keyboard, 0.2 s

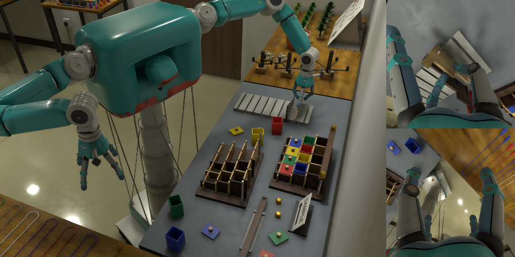R -306 715 726, -2 100 0, -91 -1 42, 126, tips 0 -73 123, 72 0 123, 0 72 123, -72 0 123. L 465 966 1412, -2 100 0, 91 2 -40, 17, tips 0 15 123, 96 0 109, 0 -15 123, -96 0 109. Base. Camera 1045, -3 62 78, 100 5 0

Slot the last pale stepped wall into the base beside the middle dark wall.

L> x7 thumb 0 -2 0 middle 0 1 0
